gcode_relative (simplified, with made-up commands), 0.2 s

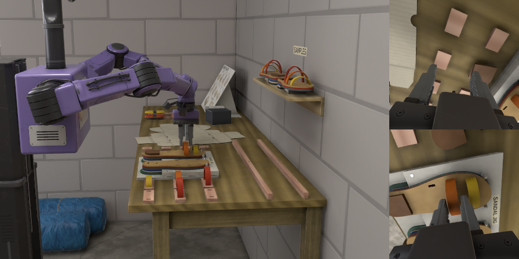R 480 161 84, 0 0 -100, 100 -1 0, 24. L 496 343 67, 0 0 -100, 17 -98 0, 60. Base. Camera 358 -1601 520, 9 97 -21, 100 -9 0

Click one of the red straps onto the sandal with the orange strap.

T1 G91 G1 X1.9 Y-11.1 Z13.1
